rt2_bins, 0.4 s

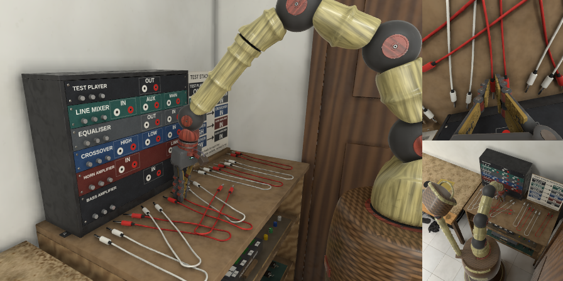R 661 -145 23, 16 -10 -98, 54 84 0, 13. Base. Camera 396 724 461, 18 -95 -27, -98 -18 0

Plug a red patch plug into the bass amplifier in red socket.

0 128 129 140 128 128 130 255 128 128 128
